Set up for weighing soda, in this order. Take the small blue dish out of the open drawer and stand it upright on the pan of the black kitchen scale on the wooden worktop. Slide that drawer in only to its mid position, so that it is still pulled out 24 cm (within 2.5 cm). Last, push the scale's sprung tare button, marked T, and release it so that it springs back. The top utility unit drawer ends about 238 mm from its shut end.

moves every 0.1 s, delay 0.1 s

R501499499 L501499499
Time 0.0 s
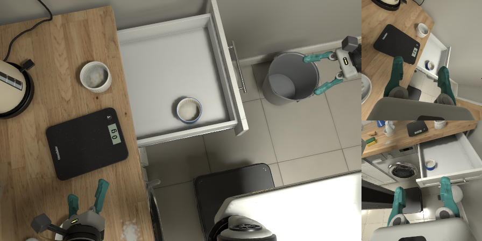C579 R582683314420556481475497597072e627592276 L450671246490558581585463537072e506581213

L505504505500502501500
L511512514500504502500
L517521523499507503500
L520526528499510504500
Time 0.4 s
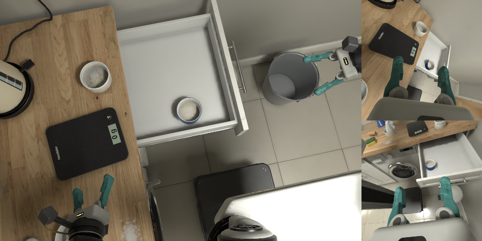C579 R583683314420556481475498597072e627592276 L454676252493558581588465533072e503582215

L524530532499513505500
L526532535498515506496
L526533535498516506500
L526533534498517506496
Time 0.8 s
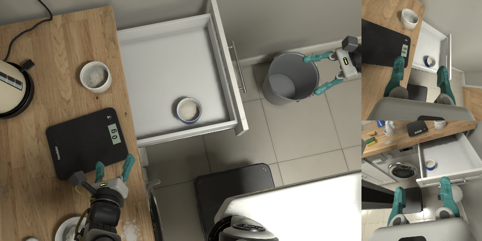C579 R582683314420556481475498597072e627592276 L464690266506560580595472514068e494588220

L526533533498517507500
L525532533498517507495
L524532532498518507500
L524533532498518507495
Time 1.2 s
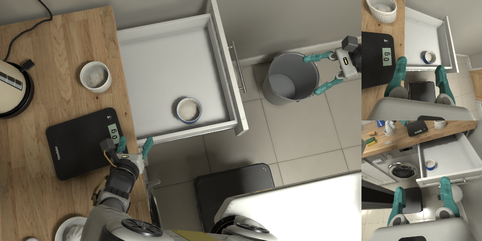C579 R582683314420556481475498597072e627592276 L475705281520563575598482489059e484597228

L524533531498517507500e482528522
L524534531498517507495
L523535531498517507500
L523537532498517507495
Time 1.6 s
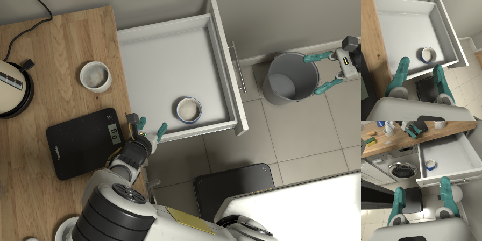C579 R582683314420557481475498597072e627592275 L485720294532568566593490465049e478609239

L522537531498516507500
L521538530499515507500
L518536525499513506500
L516533521499511505500
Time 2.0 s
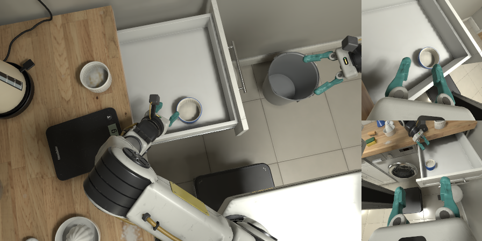C579 R582683314420557481475498597072e627592275 L493734306539571558585497447044e477621250

L512528517499508504500
L509524513499506503497
L505516507500504502500
L501507502
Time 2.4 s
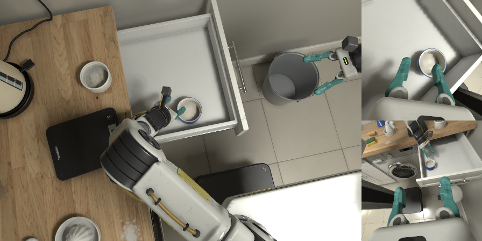C579 R583683314420556481475498597072e627592275 L498746313543574552578499437044e480633259

hold
L500499499
hold
hold
hold
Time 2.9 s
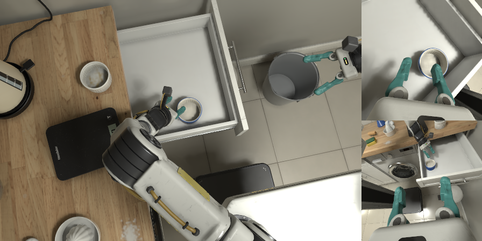C579 R583683314420556481475498597072e627592275 L498747313542574552577500437041e481635260

hold
hold
L500498498
hold
L501498499
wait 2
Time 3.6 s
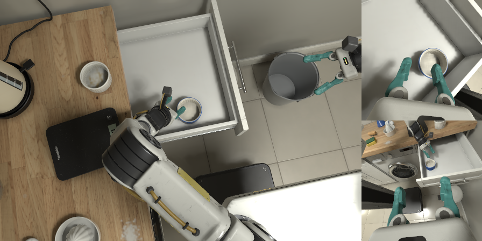C579 R583683314420556481475498597072e627592275 L498747313542574552578500437041e481634260

L506511506
L511523512
L512531513e505533509
L508532509e505535506
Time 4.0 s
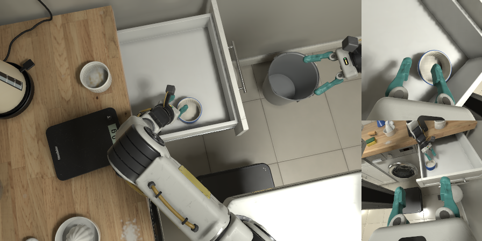C579 R583683314420556481475498597072e627592275 L501755317543574552577500437041e482643263

L505527504e505529504
L502520501500500501460e504522502
L501512499
L500505499
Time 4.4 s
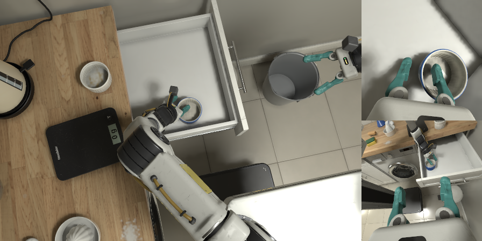C579 R583683314420556481475498597072e627592275 L503765318542574552577500436035e484652264

hold
hold
hold
hold
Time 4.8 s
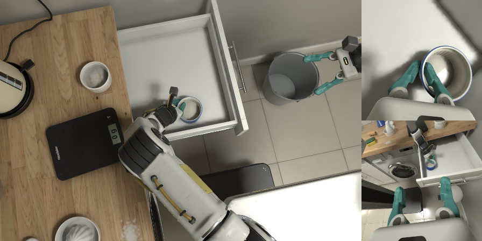C579 R583683314420556481475498597072e627592275 L502765318542575552577500437004e484653264

hold
L501488499
L501475499
L501464499
L500457499500499499500
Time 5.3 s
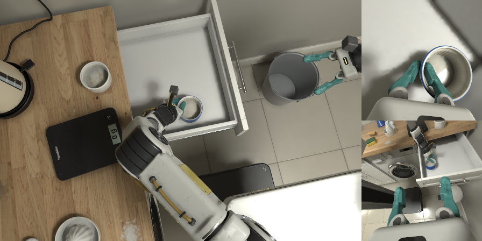C579 R582683314420556481475498597072e627592275 L502759318542575552577501437004e482644263

L500449500500494499500
L498445499500490499500
L489447493500486499500e495452476
L479451486500484499500e495457471
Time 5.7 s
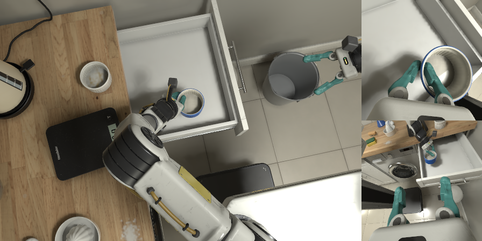C579 R583683314420556481475498597072e627592275 L501738318536575556584500445004e481624256

L468459481500482500500
L461468478500481500500
L457475476500480499500e504474480
L458480476500480499500e507478486
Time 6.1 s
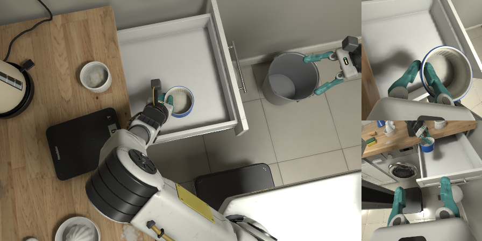C579 R583683314420556481475498597072e627592275 L489723311522575563594501466004e480612247

L457482475500480500500
L457484475500480501500
L458486475500481500500
L458487475500481500500
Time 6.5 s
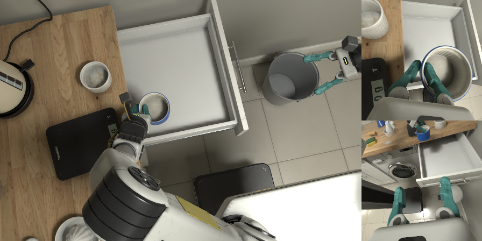C579 R582683314420556481475498597072e627592275 L469715300501575567600500498004e483603239

L456487474500481500500e499493483
L455487473500480500500e498494483
L454488472500480500500e498496485
L453490471500481501500e498498487
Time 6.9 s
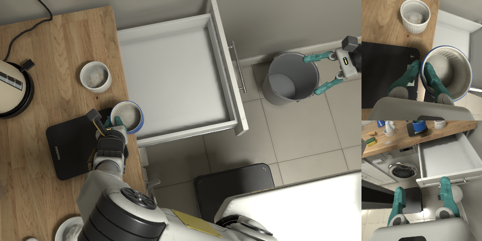C579 R582683314420556481475498597072e627592276 L449710290483575564597500526004e482600232

L453493471500482501500
L453495471501483500500
L458499474500486500500
L464503477500489500500
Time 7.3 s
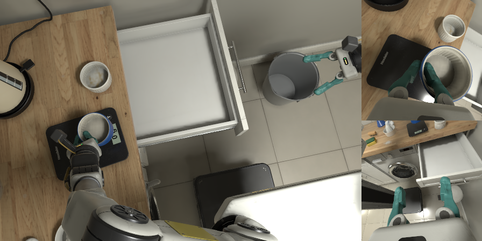C579 R582683314420556481475498597072e627592275 L429708278467574558587500549004e479602228

L472506482500493500500
L479507486500497500500e489513492
L489505492500499501500e493509494
hold
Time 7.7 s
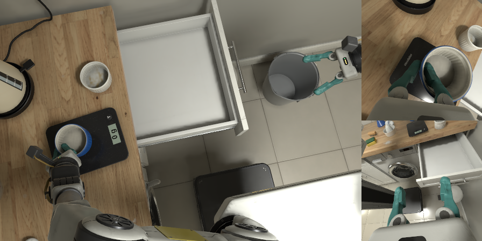C579 R582683314420556481475498597072e627592275 L418711272462575555582500557004e476606225

hold
hold
hold
hold
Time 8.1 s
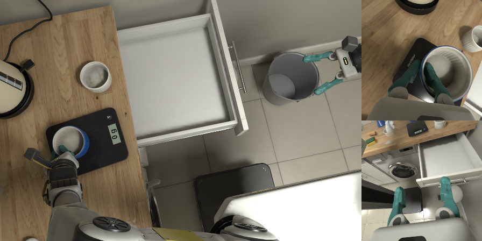C579 R582683314420556481475498597072e627592275 L417712271462574555582501557004e475607225

L502498499
hold
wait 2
L502509500
L502519499
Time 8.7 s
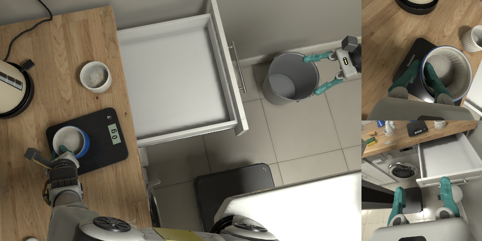C579 R582683314420556481475498597072e627592275 L417713271462574555582501557004e475608225

L501521499
L501517500
L502513499
L502509498
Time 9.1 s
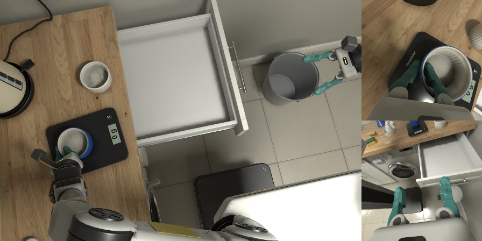C579 R582683314420557481475498597072e627592275 L417722271462574555582501557004e472614228

L502504499
hold
hold
L501499500500500499526
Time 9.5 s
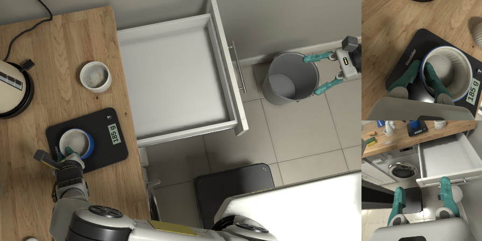C579 R582683314420556481475498597072e627592275 L417723271462574555582501557004e471615228

hold
L501499499501500500500
L502499499
hold
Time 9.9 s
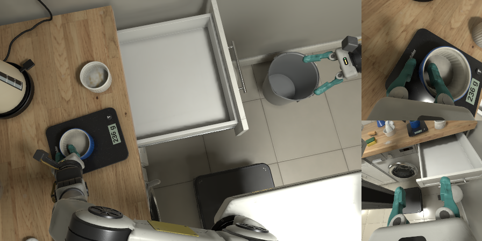C579 R582683314420556481475498597072e627592275 L417723271462574555582500557032e471615228

hold
hold
hold
R498511505500502500500 L501487499
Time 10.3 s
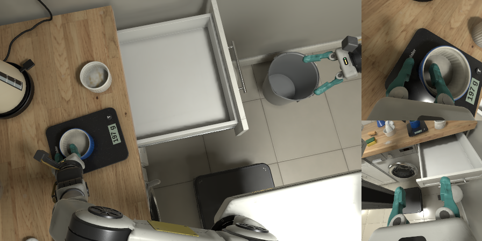C579 R582683314420556481475498597072e627592275 L418723271462574555582500557032e471615228

R494524511500504499500 L501475499e508482493
R492533516500506498500 L501465500e512476490
R490539519500508497488 L503461502500500500489e515473491
R488543521500510497500 L514463508500502500500e519473496
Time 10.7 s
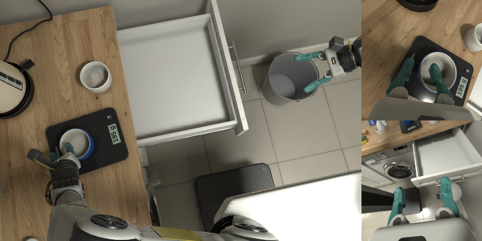C579 R579696320420558486483499598072e627601284 L418710272462574555582500557032e476605225

R487546522500511497468 L525470514501504500478
R486548522500512496500 L536486522501505501500
R486547522500513496462 L541502525501506501468
R484547521500513496500 L542511526501506500500
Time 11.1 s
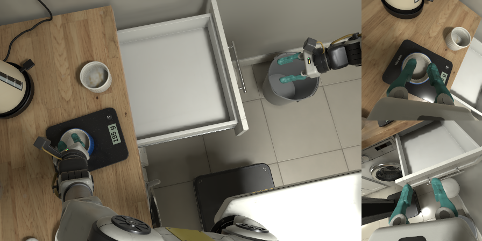C579 R573713329421561497496500600036e626612292 L429703278464574557585500553011e482598226

R483548521500513496474 L539512524501506500500e510501532
R482546519501513496500 L534512520501505500500e512503536
R481545517501512496500 L530512518501504501500e512506535
R480541513500510496500 L524512514501503501500e510508530
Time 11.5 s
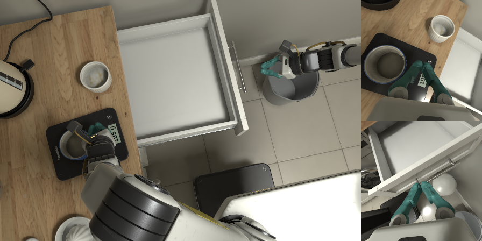C579 R564736339426566511515501599000e621633300 L445709289469572561589500545000e488599242

R479535509500508497500 L518511509501502500500e508508524
R479528505501506498500 L510506505
R481520501 L504502501500501500500
R488510499
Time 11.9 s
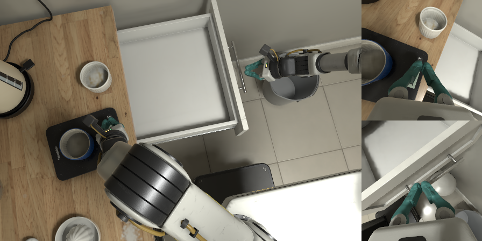C579 R556748342429568517523500597000e616645301 L450713292470572563590500543000e490601248

hold
hold
hold
hold
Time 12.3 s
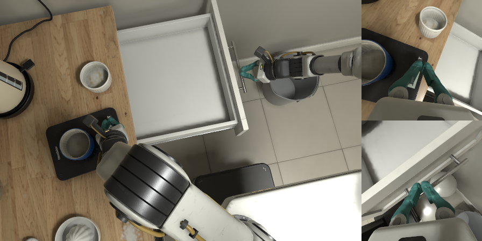C579 R554749342429568517523500597000e615646301 L450713292470572563590500543000e490601248

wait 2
R501498499
hold
R501499499
hold
R499499499
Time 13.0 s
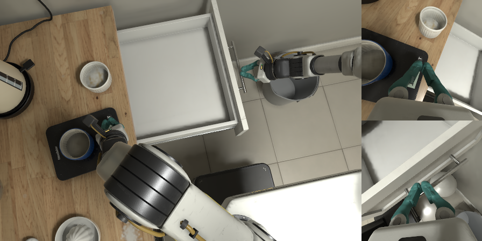C579 R554749341429568517523500597000e615646301 L450713292470572563590500543000e490601248

R492499497
R483499495
R477499494
R473499493
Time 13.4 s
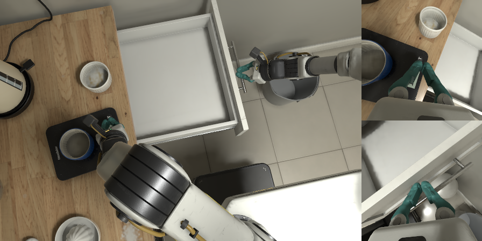C579 R548749340429568517523500597000e612647301 L450713292470572563590500543000e490601248

R469499492
R465499491
R465499491e484507496
R465498491e484509496
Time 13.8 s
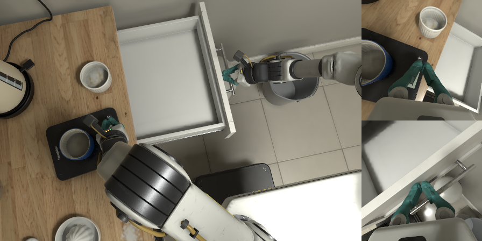C579 R534749337429568517523500597000e605649299 L450713292470572563590500543000e490601248

R467498491
R467498491
R469498491
R472499492
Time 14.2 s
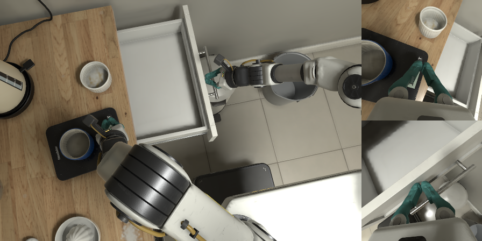C579 R520749334429568517523500597000e597652297 L450713292470572563590500543000e490601248

R476499494
R480499495
R485498495
R488498496
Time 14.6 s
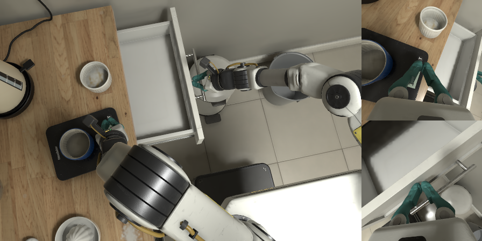C579 R512749333429568517523500597000e591654295 L450713292470572563590500543000e490601248

R493498498
hold
R501499499
hold
hold
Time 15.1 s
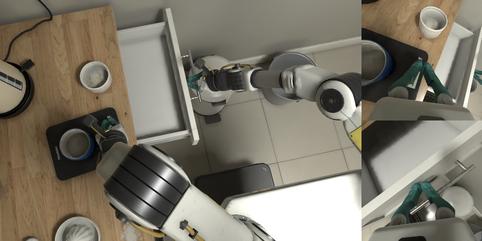C579 R509749332429568517523500597000e588655293 L450713292470572563590500543000e490601248

hold
R502499498
R503499498
hold
hold
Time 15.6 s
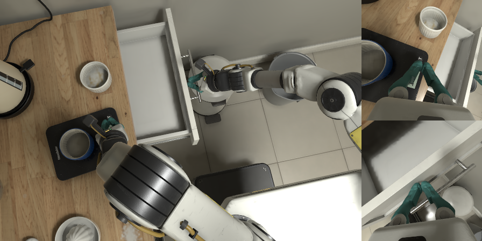C579 R509749332429568517523500597000e589655293 L450713292470572563590500543000e490601248

hold
R514495502500500500510 L498505507e500507510
R528490504500500500540 L494511514e500515519
R538483504500500500540 L494516516e500520523
R542478501500500500540 L495518512e501522522
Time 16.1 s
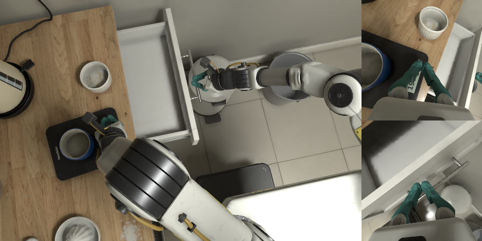C579 R516747333429568517523500597000e597649297 L448716296470572563590500543000e490606254

R540473497499500500540 L497518507e502522520
R536472494499500500540 L499517502e503520518
R531474493500500500528e528471502 L501514499
R524479493e522478500 L501511499
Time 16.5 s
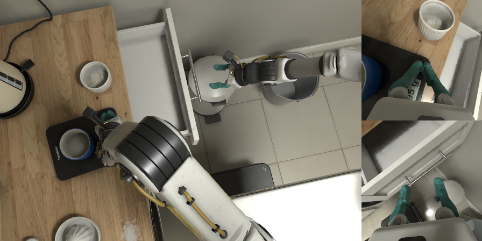C579 R532736333429568518524500597070e611636300 L447724299471572563590500543000e491614261

R514487494 L501506499
R505495497
hold
R500500499
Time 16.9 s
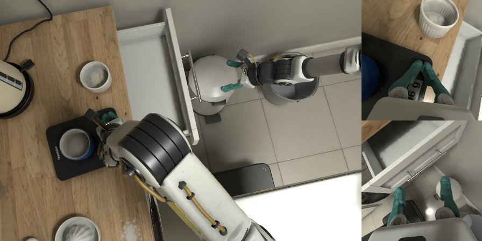C579 R537731331429568518524500597072e614633300 L447726299470571563590500543000e491615262

L501501499
L501491499
L502477498500500500510
L502465496500500500511
